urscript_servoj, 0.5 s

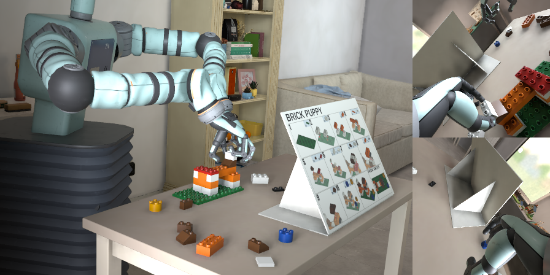R joints 53 71 -46 113 74 -76 70, 534 -260 145, -1 -1 -100, 99 14 -1, 33, tips 13 7 95, 13 69 93, 5 37 63. L joints 92 42 -93 106 62 -60 89, 505 1 105, 0 -1 -100, -86 52 -1, 21, tips 12 -15 104, 12 -58 105, 5 -37 52. Torso joints 216. Base. Camera 658 -1454 467, -15 96 -22, 99 17 5
servoj([0.9205, 1.2378, -0.7990, 1.9800, 1.2828, -1.3271, 1.2226]) # right
rq_move(150) # right
set_thumb([0.013, 0.007, 0.095]) # right
set_index([0.013, 0.069, 0.093]) # right
set_middle([0.005, 0.037, 0.063]) # right
servoj([1.5998, 0.7286, -1.6171, 1.8471, 1.0761, -1.0429, 1.5523]) # left
rq_move(190) # left
set_thumb([0.012, -0.015, 0.104]) # left
set_index([0.012, -0.058, 0.105]) # left
set_middle([0.005, -0.037, 0.052]) # left
set_torso([0.216])
set_base([0.000, 0.000, 0.0000])

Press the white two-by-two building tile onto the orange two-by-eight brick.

servoj([0.8478, 1.2362, -0.7522, 1.4813, 1.5019, -0.9684, 0.4581]) # right
rq_move(176) # right
set_thumb([0.013, 0.012, 0.091]) # right
set_index([0.013, 0.067, 0.092]) # right
set_middle([0.005, 0.037, 0.062]) # right
servoj([1.6106, 0.9479, -1.6102, 1.9830, 1.1336, -0.9958, 1.4370]) # left
rq_move(165) # left
set_thumb([0.013, -0.011, 0.104]) # left
set_index([0.012, -0.066, 0.105]) # left
set_middle([0.005, -0.036, 0.060]) # left
set_base([0.000, 0.000, 0.0002])
